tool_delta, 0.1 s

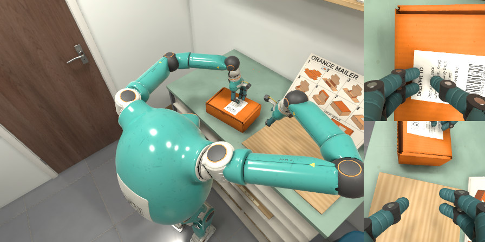R 300 775 658, -5 87 49, 64 -35 68, 40, tips 0 -30 145, 12 28 146, -12 28 147. L 205 880 881, 21 98 -4, -69 12 -71, 14, tips 0 17 146, 12 -14 147, -12 -14 146. Base. Camera 979, -9 75 65, 99 12 0

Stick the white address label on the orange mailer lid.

R500500501500500500499t500500500i500500500m500500500 L497508503497499500533t500524500i500484500m500484500 B500500500
